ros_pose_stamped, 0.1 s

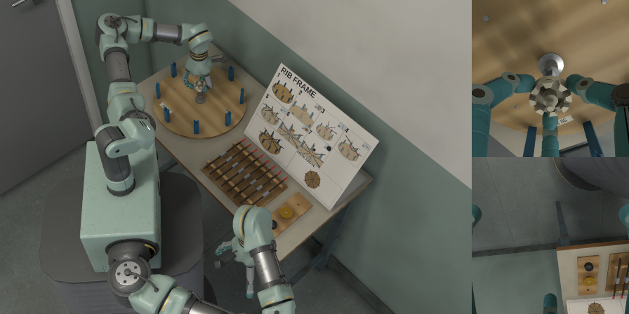R 327 -131 225, 0 0 -100, 0 100 0, 142, tips 0 -82 147, 71 41 147, -71 41 147. L 240 619 96, 0 0 -100, 60 -80 0, 36, tips 0 26 146, 23 -13 146, -22 -13 146. Base. Camera 189 -698 1592, 9 55 -83, 100 -9 4
right_pose: {position: {x: 0.3271, y: -0.1314, z: 0.2254}, orientation: {x: -0.001, y: -1.000, z: 0.001, w: 0.001}}
right_gripper: {position: 0.1421}
right_thumb: {thumb_x: 0.0000, thumb_y: -0.0818, thumb_z: 0.1467}
right_index: {index_x: 0.0707, index_y: 0.0408, index_z: 0.1467}
right_middle: {middle_x: -0.0707, middle_y: 0.0408, middle_z: 0.1467}
left_pose: {position: {x: 0.2401, y: 0.6193, z: 0.0955}, orientation: {x: -0.948, y: -0.318, z: -0.001, w: 0.002}}
left_gripper: {position: 0.0361}
left_thumb: {thumb_x: 0.0000, thumb_y: 0.0265, thumb_z: 0.1458}
left_index: {index_x: 0.0225, index_y: -0.0131, index_z: 0.1457}
left_middle: {middle_x: -0.0221, middle_y: -0.0130, middle_z: 0.1456}
base: {forward: 0.0000, left: 0.0000, turn_left: 0.000}

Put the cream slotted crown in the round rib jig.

right_pose: {position: {x: 0.3272, y: -0.1314, z: 0.2254}, orientation: {x: -0.001, y: -1.000, z: 0.001, w: 0.000}}
left_pose: {position: {x: 0.2404, y: 0.6180, z: 0.0888}, orientation: {x: -0.949, y: -0.314, z: 0.000, w: 0.002}}
left_gripper: {position: 0.0214}
left_thumb: {thumb_x: 0.0000, thumb_y: 0.0147, thumb_z: 0.1412}
left_index: {index_x: 0.0083, index_y: -0.0037, index_z: 0.1388}
left_middle: {middle_x: -0.0075, middle_y: -0.0046, middle_z: 0.1390}
base: {forward: 0.0001, left: -0.0001, turn_left: 0.000}
